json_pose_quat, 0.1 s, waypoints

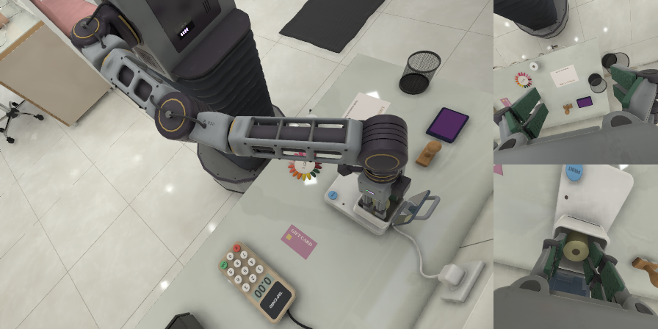R 808 -130 89, 20 -1 -98, 0 100 -1, 41. L 557 222 358, 0 0 -100, 0 100 0, 112. Camera 805 -370 718, -47 18 -87, 73 63 -26
{"right": {"position": [0.808, -0.130, 0.089], "rotation": [0.100, 0.001, 0.995, -0.004], "gripper": 0.041}, "left": {"position": [0.557, 0.222, 0.358], "rotation": [0.001, 0.001, -1.000, 0.000], "gripper": 0.112}}

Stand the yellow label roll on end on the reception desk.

{"right": {"position": [0.808, -0.129, 0.119], "rotation": [0.104, -0.002, 0.995, -0.002], "gripper": 0.036}, "left": {"position": [0.556, 0.222, 0.358], "rotation": [0.000, 0.001, -1.000, 0.000]}}
